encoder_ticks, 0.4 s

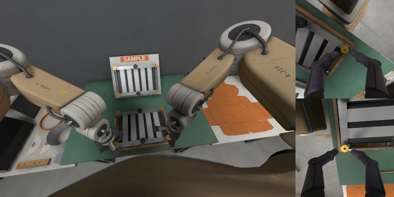R joints 96 6 -118 132 -66 -14 -142, 215 -138 84, 0 0 -100, 99 -11 0, 34, tips 0 -25 146, 0 25 147. L joints 93 8 -114 132 -70 -14 157, 218 137 85, 0 0 -100, -58 81 0, 33, tips 0 25 146, 0 -25 147. Torso joints 607. Base. Camera 89 -10 607, 58 -8 -81, -14 -99 0
3136,2119,710,3553,1297,1893,433,34,0,-25,146,0,25,147,3105,2134,749,3545,1248,1892,3829,33,0,25,146,0,-25,147,607,0,0,2048

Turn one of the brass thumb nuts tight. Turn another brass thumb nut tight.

3096,2120,683,3521,1306,1855,400,27,0,-20,146,0,20,147,3064,2133,723,3510,1258,1853,3796,28,0,21,146,0,-20,147,607,0,0,2048
